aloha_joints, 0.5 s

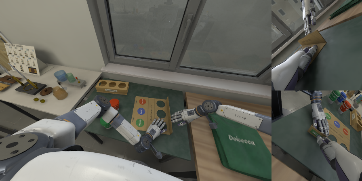R joints 79 51 -111 91 -74 48 113, 482 -250 764, 3 -24 -97, -10 97 -24, 27, tips 55 104 74, 27 144 97, 4 148 108, -18 145 97, -39 121 88. L joints 52 14 -122 99 -20 -70 109, 389 -64 673, 30 -15 -94, -85 42 -33, 30, tips 57 -103 75, 27 -142 98, 2 -155 100, -20 -145 97, -40 -122 87. Torso joints 691. Base. Camera 123 22 1402, 65 19 -74, 28 -96 0
[0.914, 0.243, -2.137, 1.729, -0.356, -1.217, 1.906, 0.32, 0.057, -0.103, 0.075, 0.027, -0.142, 0.098, 0.002, -0.155, 0.100, -0.020, -0.145, 0.097, -0.040, -0.122, 0.087, 1.374, 0.896, -1.946, 1.592, -1.293, 0.839, 1.974, 0.28, 0.055, 0.104, 0.074, 0.027, 0.144, 0.097, 0.004, 0.148, 0.108, -0.018, 0.145, 0.097, -0.039, 0.121, 0.088, 0.691, 0.000, 0.000, 0.000]

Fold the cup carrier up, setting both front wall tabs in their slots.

[0.929, 0.237, -2.133, 1.710, -0.248, -1.155, 1.870, 0.15, 0.056, -0.104, 0.074, 0.026, -0.139, 0.102, 0.007, -0.135, 0.118, -0.014, -0.133, 0.109, -0.039, -0.123, 0.086, 1.413, 0.853, -1.982, 1.629, -1.378, 0.846, 2.098, 0.37, 0.055, 0.104, 0.074, 0.027, 0.145, 0.095, 0.006, 0.164, 0.088, -0.017, 0.145, 0.098, -0.040, 0.123, 0.085, 0.690, 0.000, 0.000, 0.000]
